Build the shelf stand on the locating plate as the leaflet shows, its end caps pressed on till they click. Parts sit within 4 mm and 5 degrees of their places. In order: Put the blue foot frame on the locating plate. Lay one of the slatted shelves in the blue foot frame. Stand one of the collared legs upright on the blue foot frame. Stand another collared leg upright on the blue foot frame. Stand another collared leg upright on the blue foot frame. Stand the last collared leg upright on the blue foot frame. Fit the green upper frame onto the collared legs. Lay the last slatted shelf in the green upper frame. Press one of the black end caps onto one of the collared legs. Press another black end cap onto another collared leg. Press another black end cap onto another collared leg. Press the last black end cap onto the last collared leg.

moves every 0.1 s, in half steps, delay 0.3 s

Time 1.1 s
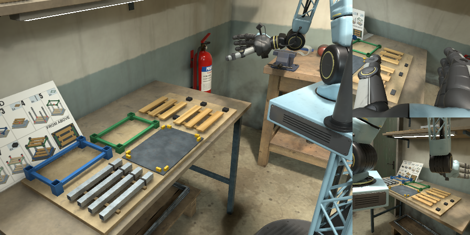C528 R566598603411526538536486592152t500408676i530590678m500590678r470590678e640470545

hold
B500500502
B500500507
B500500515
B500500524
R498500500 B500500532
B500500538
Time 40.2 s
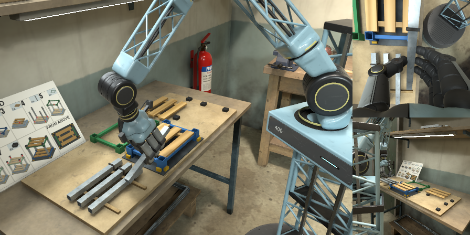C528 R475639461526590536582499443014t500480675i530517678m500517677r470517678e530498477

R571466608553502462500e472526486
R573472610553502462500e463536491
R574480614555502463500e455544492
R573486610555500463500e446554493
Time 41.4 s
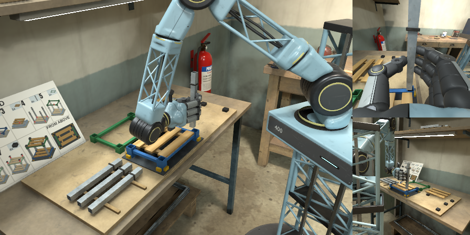C528 R512628519559501581581501441014t500480675i530517677m500517677r470517678e511519470

hold
hold
hold
R502500500
hold
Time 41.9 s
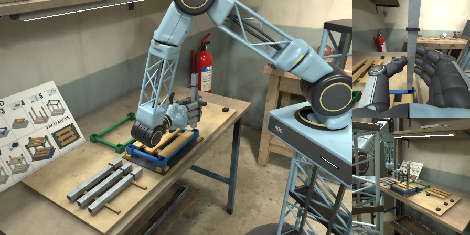C528 R512629519559500580580501441014t500480675i530517677m500517677r470517678e510520469

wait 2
R502500500
R504504499498500498500
R508506499496500498500
R506510499
R502510498
R500512500
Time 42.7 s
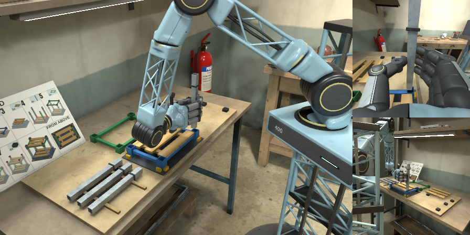C528 R513630519559501581581500441014t500480675i530517677m500517677r470517678e510520469

R500512500
R500512500
R500510500
R500510500
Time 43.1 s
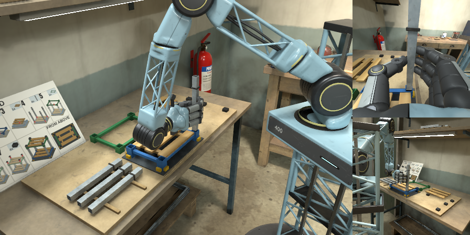C528 R514632519559501580580500441014t500480675i530517677m500517677r470517678e509522469

R500510500
R500512500
R500512500
R502510500
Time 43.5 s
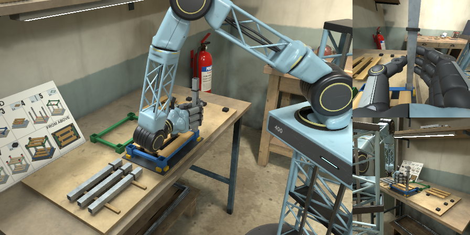C528 R513634519559501580580500441014t500480675i530517678m500517677r470517678e508524469

R500510500
R500510500
R500510500
R502510500
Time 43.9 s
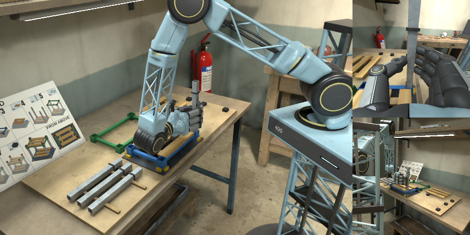C528 R514637519559501580580500441014t500480675i530517678m500517677r470517678e506526469

R502512500
R500512500
R500512500
R500510500
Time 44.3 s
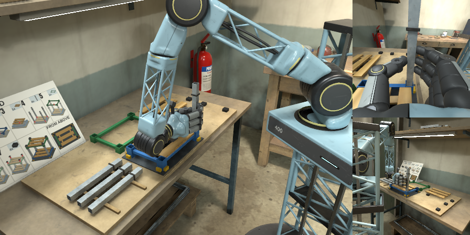C528 R514639519559501580580500441014t500480675i530517678m500517677r470517678e505528469

R500510500
R500512500
R502512500
R500500500
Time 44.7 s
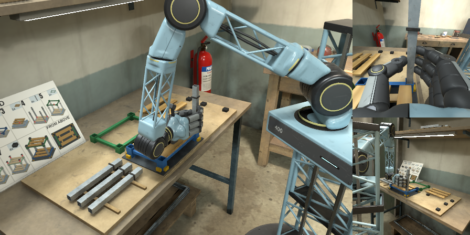C528 R513642519559501580580500441014t500480675i530517678m500517677r470517678e504530469

R500498500
Rt500522491i500486494
hold
hold
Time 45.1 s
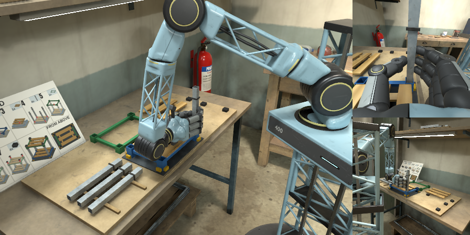C528 R513642519559501580580500441014t500480675i530517678m500517677r470517678e504531468

hold
Rt500520492i500487495m500488496r500487495
Rt500509497i500494498m500495498r500494498
Rt500499500i500501500m500501500r500501500
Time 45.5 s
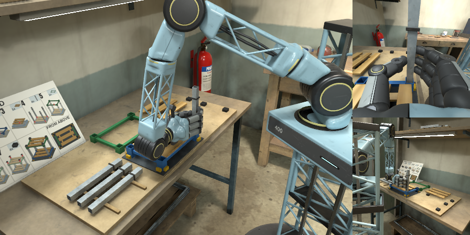C528 R513642519559501580580500441014t500479675i530517677m500517677r470517678e504531468

hold
Ri500501500m500501500r500501500
Rt500500499i500501500m500501500r500501500
Rt500499500i500502500m500502500r500502500
Rt500496500i500504500m500504500r500504500
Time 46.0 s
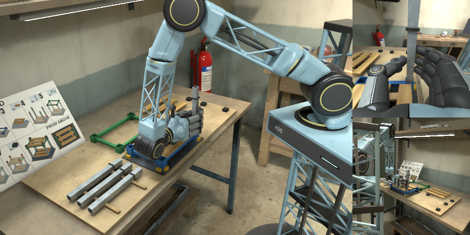C528 R513642519559501580580500441018t500477675i530519678m500518678r470518678e504531468

Rt500496500i500503500m500503500r500503500
Rt500497500i500503500m500503500r500503500
Rt500499500i500502500m500502500r500503500
R495500491i500502500m500502500
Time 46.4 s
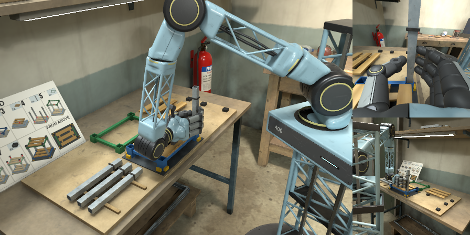C528 R513642519559501580580500441023t500475675i530522678m500522678r470521678e504531468

R488500482
R476500469498500500500
R465500455498500502500
R452500437489500511500
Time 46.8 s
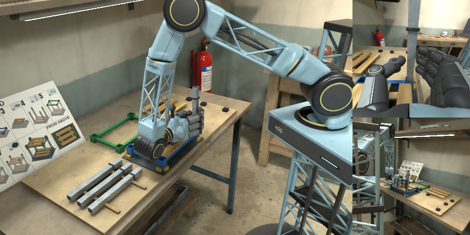C528 R512642517559501580580500441027t500474675i530524678m500524678r470524678e504531467

R438498421473498521500t500500501
R430496418460498529500e540434503
R428498418453498538500e550422519
R427500422448498542500
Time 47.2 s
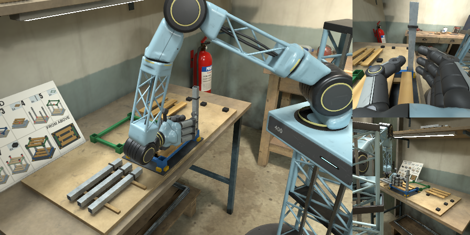C528 R503643505558513580581500441027t500474675i530524678m500524678r470524678e505528463

R429500422446496541500
R426502418444496541500
R420502413444498541500
R417502409447498538500
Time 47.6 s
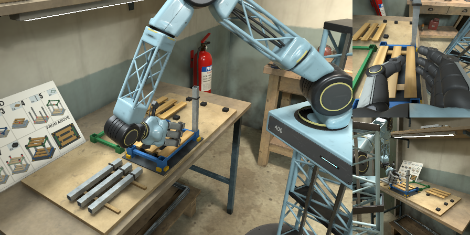C528 R487644487547554569582501443027t500473676i530524678m500524678r470524678e516512467

R417504407449498536500
R415506406449498534500e521484543
R415504408450500532500e514494548
R418504413452500528500e508502545
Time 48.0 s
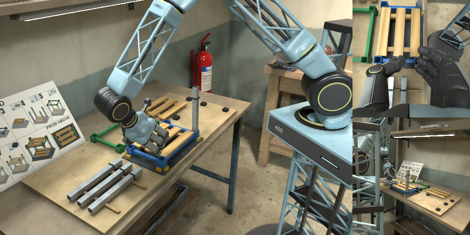C528 R472645470530583547583502444027t500474676i530524678m500524678r470524678e523505471

R426506418456498527500e503508543
R440510432463498523500
R454512452472500517500
R472516470480500512500
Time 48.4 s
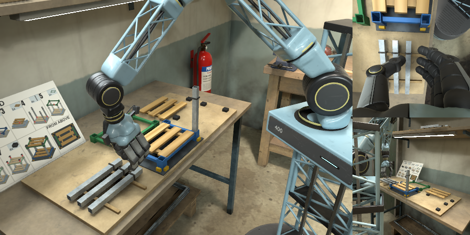C528 R453646448509599514583500444027t500474676i530524678m500524678r470524678e525504481

R484518484489500507500
R497512494
R500506500498500502500
hold
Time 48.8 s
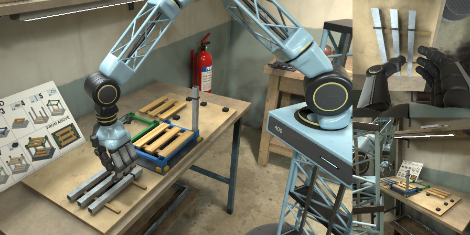C528 R446649440500600500583499444027t500474676i530524678m500524678r470524678e523507485

hold
hold
R500516500
R502532500
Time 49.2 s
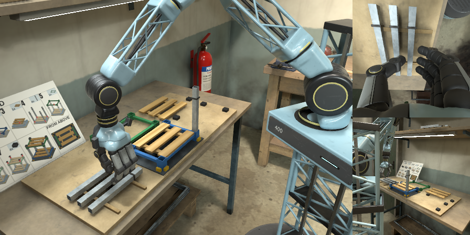C528 R446649440500600499583500444027t500474676i530524678m500524678r470524678e523507485

R502548500
R502552502
R502550502500500502500
R502542500
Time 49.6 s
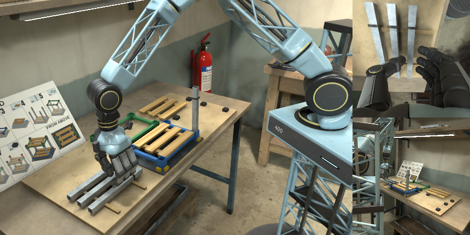C528 R446655440500600499583499444027t500474676i530524678m500524678r470524678e521510485

R500528498
R500520500
hold
hold
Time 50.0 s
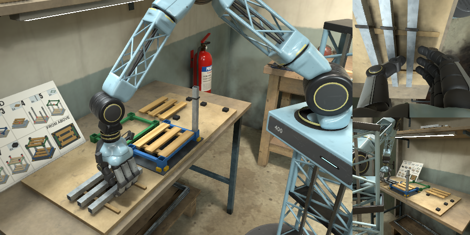C528 R446664440499600498583500444027t500474676i530524678m500524678r470524678e517514484

hold
R500500500
Rt500502500i500499500m500499500r500498500
Rt500506500i500495500m500496500r500495500
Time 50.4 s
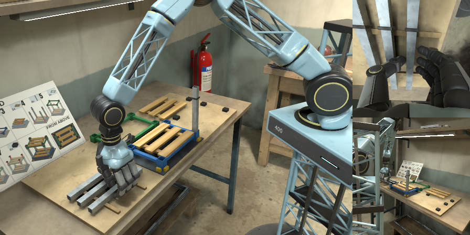C528 R446665440499600498583500444027t500474676i530524678m500524678r470524678e516515484

hold
Rt500506500i500495500m500496500r500495500
Rt500499499i500495500m500496500r500495500
Ri500499500m500496500r500499500
Rm500495500
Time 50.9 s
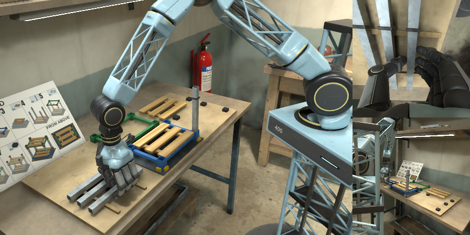C528 R446666440499600498583500444018t500479676i530520678m500520678r470520678e516515484

Rt500512497i500497499m500497499r500496499
Rt500522492i500491496m500493497r500490496
Rt500529488i500486495m500489495r500486495
R500496500t500526489
R500486500t500524489
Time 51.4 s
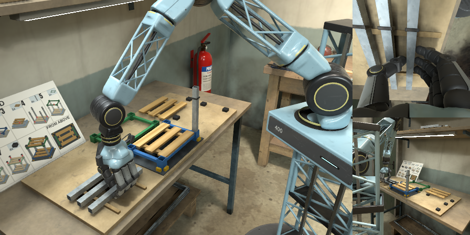C528 R446666440499600498583500444016t500478675i530518678m500518678r470518678e516515484

R502470502t500522490i500487495r500487495
R505452511502500496500t500521491
R509438525509500493500t500520491i500488495m500489495r500488495
R519436557522500483500m500489496
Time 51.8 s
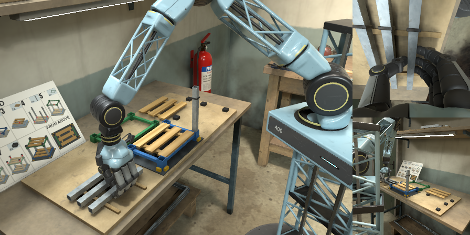C528 R446664440499600498583500444014t500481675i530518678m500518678r470518678e518513484

R531440587534500474500t500520492i500488496
R541448608540502469500
R543452618545502467500
R545452623545502465500
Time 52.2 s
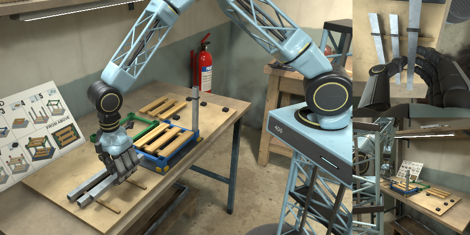C528 R449652449507599509583499444014t500481675i530518678m500518678r470518678e522508483

R543450620545500465500
R545450621545500465500
R545450621547500466500t500519492e481520490
R545456621549500464500
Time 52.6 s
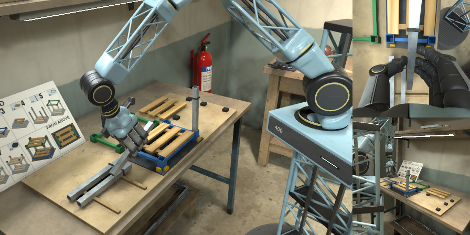C528 R458641474529589537582497443014t500481675i530518678m500518678r470518678e522507479

R546462625549500464500m500490496r500489496
R546470625551502464500
R546478627553502464500
R544490627553500462500
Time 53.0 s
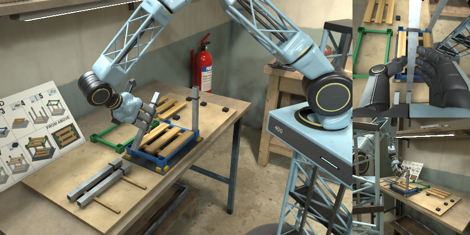C528 R468631500547564561581496442014t500480675i530518678m500518678r470518678e518511477

R539498618551498464500
R534506595542498471500
R525510570533498480500e462558481
R515514542520498488500e471544476
